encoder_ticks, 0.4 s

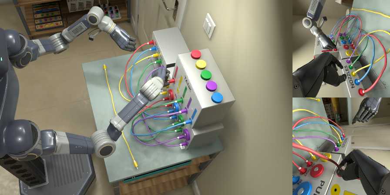R joints 3 64 -25 60 48 -68 -81, 711 -12 1084, 70 0 -72, 1 100 0, 0, tips 16 38 124, 16 57 126, 7 44 65, -10 42 58, -22 41 53. L joints 44 56 -39 93 66 -77 -79, 608 222 1110, 74 9 -67, -12 99 0, 9, tips 15 -30 124, 15 -64 125, 7 -43 74, -10 -40 66, -21 -39 59. Torso joints 608. Base. Camera 330 -653 2194, 20 46 -87, 95 -30 6
2077,2780,1762,2728,2591,1276,1122,0,16,38,124,16,57,126,7,44,65,-10,42,58,-22,41,53,2546,2688,1599,3106,2795,1172,1146,9,15,-30,124,15,-64,125,7,-43,74,-10,-40,66,-21,-39,59,608,0,0,2048

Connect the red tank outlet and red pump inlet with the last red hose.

2079,2775,1760,2745,2584,1271,1133,10,14,29,125,15,65,125,6,43,73,-10,40,65,-22,40,58,2585,2583,1562,3243,2636,1206,1266,9,15,-30,124,15,-65,125,6,-43,74,-10,-40,66,-21,-39,59,608,0,0,2048
